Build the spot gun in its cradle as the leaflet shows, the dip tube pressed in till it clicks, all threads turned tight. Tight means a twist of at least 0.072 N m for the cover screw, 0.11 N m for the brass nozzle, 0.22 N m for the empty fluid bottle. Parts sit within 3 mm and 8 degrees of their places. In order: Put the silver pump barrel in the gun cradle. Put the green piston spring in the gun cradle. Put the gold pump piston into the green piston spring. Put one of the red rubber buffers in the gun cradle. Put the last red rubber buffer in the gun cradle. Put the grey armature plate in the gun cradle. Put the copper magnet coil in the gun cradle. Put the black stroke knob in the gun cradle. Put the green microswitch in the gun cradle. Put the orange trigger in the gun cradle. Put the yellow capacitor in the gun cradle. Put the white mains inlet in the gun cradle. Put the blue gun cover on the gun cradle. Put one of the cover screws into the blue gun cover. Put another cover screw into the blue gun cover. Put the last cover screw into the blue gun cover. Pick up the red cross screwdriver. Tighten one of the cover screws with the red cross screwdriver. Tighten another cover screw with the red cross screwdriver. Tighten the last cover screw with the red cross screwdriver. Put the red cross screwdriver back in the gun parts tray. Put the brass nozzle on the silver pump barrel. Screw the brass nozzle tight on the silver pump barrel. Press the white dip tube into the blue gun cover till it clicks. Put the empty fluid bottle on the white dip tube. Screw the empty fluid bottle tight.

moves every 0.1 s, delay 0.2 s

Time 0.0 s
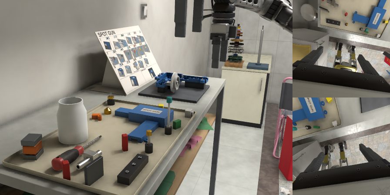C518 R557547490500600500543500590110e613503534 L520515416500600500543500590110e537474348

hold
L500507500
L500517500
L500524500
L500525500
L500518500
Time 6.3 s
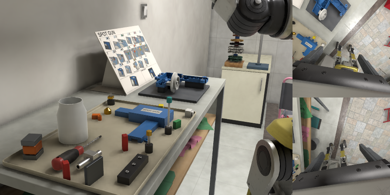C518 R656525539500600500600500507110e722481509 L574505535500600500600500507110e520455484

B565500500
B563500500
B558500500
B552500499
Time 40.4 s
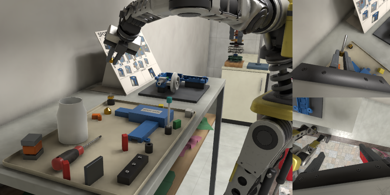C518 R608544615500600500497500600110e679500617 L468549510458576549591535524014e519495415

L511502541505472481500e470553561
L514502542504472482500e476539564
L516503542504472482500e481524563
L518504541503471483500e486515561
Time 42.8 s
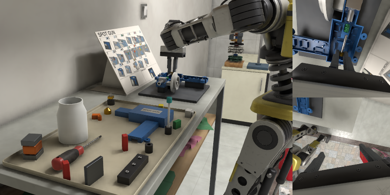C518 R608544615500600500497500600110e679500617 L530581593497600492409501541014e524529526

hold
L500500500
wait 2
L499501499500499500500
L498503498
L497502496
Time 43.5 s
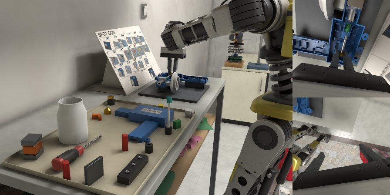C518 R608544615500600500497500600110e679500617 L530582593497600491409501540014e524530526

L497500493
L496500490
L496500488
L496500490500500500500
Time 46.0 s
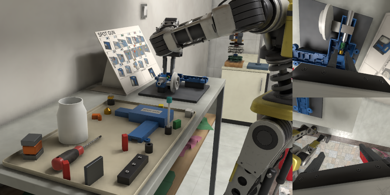C518 R608544615500600500497500600110e679500617 L524576581497600492408500540022e514532515

L497485488500502500510
L492491473500504500500
L488495458500507499500e473494459
L486498448500508499500e468485447
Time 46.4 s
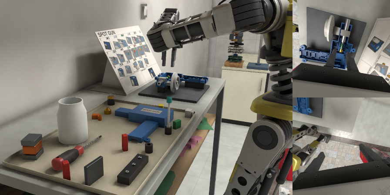C518 R608544616500600500497500600110e679500617 L523567577497600493409500542032e511528513

L485499442500509499500e474489443
L485500440500510498500e481496438
L485501440500510498500
L485502441500509499500
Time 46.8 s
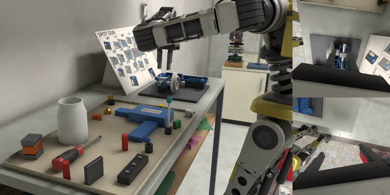C518 R608544616500600500497500600110e679500617 L517566554497600494416500554032e499525492

L485502441500509499500
L484502441500510498500
L484503440500510498500
L485504441500509499500
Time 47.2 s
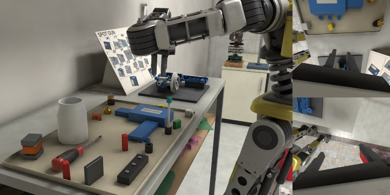C518 R608544616500600500497500600110e679500617 L510567528497600495424501565032e496523464

L485504441501509499500
L484504441501510499500
L484504440500510500500
L485504441500509500500
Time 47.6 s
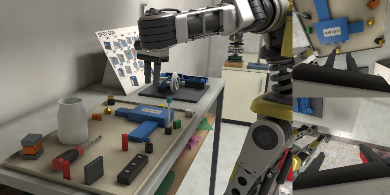C518 R608544616500600500497500600110e679500617 L502568501499600497435501576032e504516434

L484505441500509499500
L484506441500510499500
L484507441500510499500
L485508441501510499500e533479484
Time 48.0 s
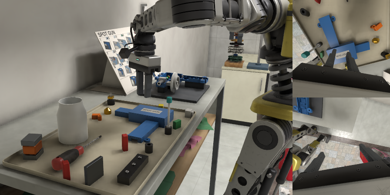C518 R608544615500600500497500600110e679500617 L496570479499600498445501583032e521500413

L485509442501510500500e529484488
L485511444501509500500e521490492
L487513448500508500500
L490514463500507500500
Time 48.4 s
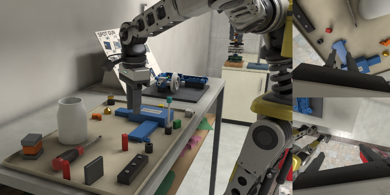C518 R608544615500600500497500600110e679500617 L488575450500600500459500591032e535490406

L494513478
L497508490500502500500
L499504495
L499502498
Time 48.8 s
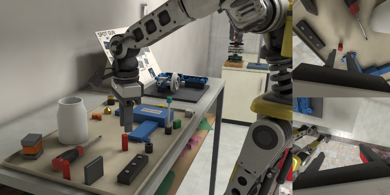C518 R608544615500600500497500600110e679500617 L484580435500600500466500594032e539489404

hold
hold
hold
L500507499499499500500
L499513499499497500500
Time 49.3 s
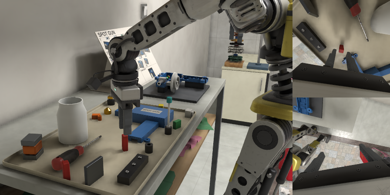C518 R608544615500600500497500600110e679500617 L484581434500600500467500594032e538489404

L498513499
L499509500500499500500
L500506500
L500503500
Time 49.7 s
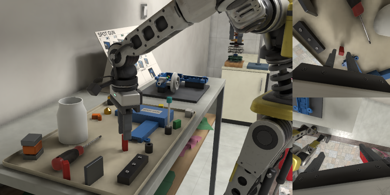C518 R608544615500600500497500600110e679500617 L483585434500600500464500593032e536490405

hold
hold
L500500500500500500480
hold
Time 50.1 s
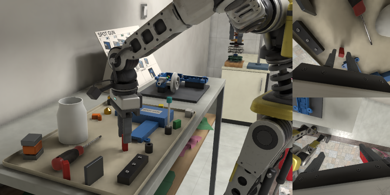C518 R608544615500600500497500600110e679500617 L483587434500600500464500593032e535491405

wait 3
L500500500500500500496
hold
hold
L500489501
L501477503500502500500
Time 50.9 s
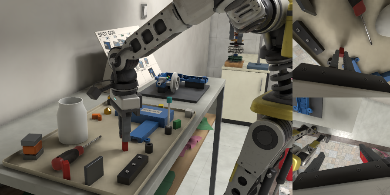C518 R608544615500600500497500600110e679500617 L483587434500600500464500593015e535491405

L505470514500511500500
L509469527500521500500
L511474535500528500500
L512479538500531499500e497505500
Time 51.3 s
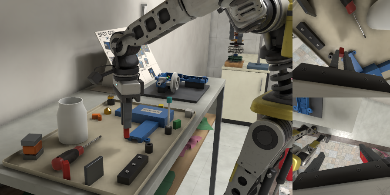C518 R608544615500600500497500600110e679500617 L485577438500600500475500597015e539488404

L512483539500532499500
L512485540500532500500
L512488540500531500500
L513489540500531499500
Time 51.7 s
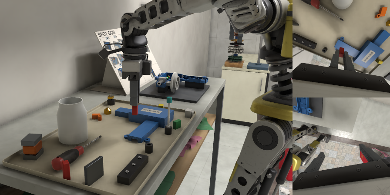C518 R608544615500600500497500600110e679500617 L490567455500600499522501597015e538489405

L513490540501532499500
L512490539501532499500
L512491539500531499500
L512492540500531500500
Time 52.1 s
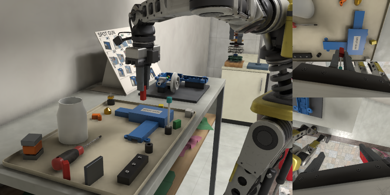C518 R608544615500600500497500600110e679500617 L496562473500600500566500575015e529494408

L512493540500532500500
L513493540500532500500
L513493540500532500500
L512494540500531500500e471520539
